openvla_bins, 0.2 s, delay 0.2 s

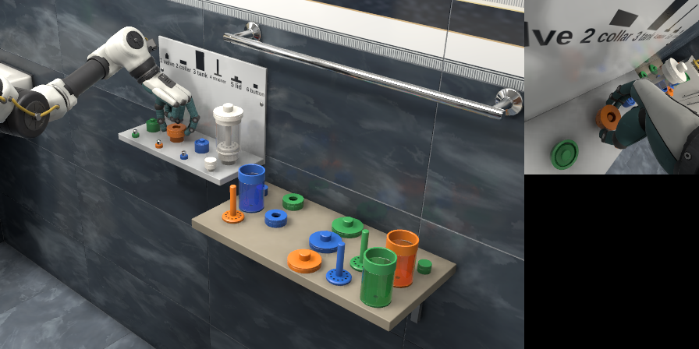R -203 -112 1656, -2 88 47, 97 12 -19, 43, tips 14 17 124, 24 76 125, 6 76 125, -9 41 58, -22 41 52. Base. Camera 760, 2 -89 -46

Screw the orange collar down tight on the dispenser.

128 128 128 130 53 90 137 128 128 128 128 128 128 128 128 128 128 128 129 129 127 131 128 128 128
